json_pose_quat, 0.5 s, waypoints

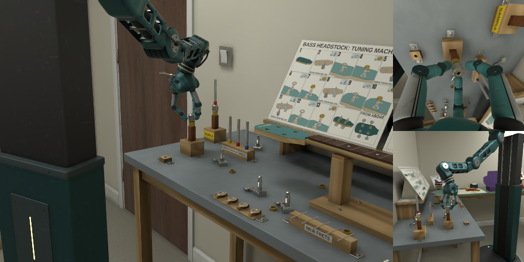R 608 87 983, 13 -17 -98, 59 -78 21, 33, tips 0 -25 152, 21 12 152, -21 12 153. Base. Camera -754 -760 1362, 82 50 -26, 52 -85 0
{"arm": {"position": [0.608, 0.087, 0.983], "rotation": [0.101, 0.943, 0.315, 0.034], "gripper": 0.033, "thumb": [0.000, -0.025, 0.152], "index": [0.021, 0.012, 0.152], "middle": [-0.021, 0.012, 0.153]}, "base": [0.000, 0.000, 0.000]}

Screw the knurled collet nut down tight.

{"arm": {"position": [0.607, 0.086, 0.984], "rotation": [0.065, 0.643, 0.759, 0.081], "gripper": 0.032, "thumb": [0.000, -0.024, 0.152], "middle": [-0.021, 0.013, 0.153]}}
